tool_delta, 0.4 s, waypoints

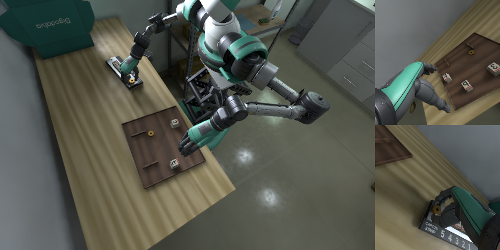R -236 740 686, 1 100 0, -77 0 -64, 26, tips 14 26 124, 24 67 125, 6 67 125, -9 40 60, -21 39 54. L 84 611 279, 0 100 1, 92 0 40, 96, tips 15 12 123, 21 -106 124, 4 -106 125, -13 -107 122, -28 -104 102. Base. Camera 786, 8 86 50, 100 -9 0

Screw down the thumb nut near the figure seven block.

R499500498500500398501t501499500i500501500m500499500r500500501l500500501 L500500500 B500500500
